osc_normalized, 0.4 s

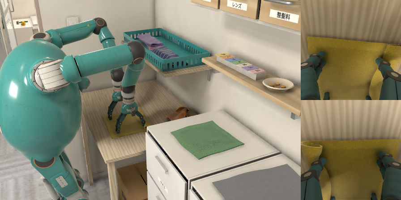R 377 -45 21, 2 2 -100, -100 1 -2, 126, tips 0 -71 146, 12 73 146, -12 72 147. L 379 110 22, 2 -3 -100, 100 0 2, 124, tips 0 71 145, 12 -70 146, -12 -70 146. Base. Camera -68 -1414 868, 34 83 -43, 92 -39 -3

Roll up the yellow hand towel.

[-0.003, -0.001, 0.065, 0.000, -0.013, 0.001, -0.57, 0.000, 0.066, 0.009, 0.000, -0.041, 0.014, 0.000, -0.050, 0.014, 0.000, 0.001, 0.069, 0.001, -0.014, 0.001, -0.93, 0.000, -0.007, 0.000, 0.000, 0.006, 0.000, 0.000, 0.007, 0.000, 0.000, 0.000, 0.000]
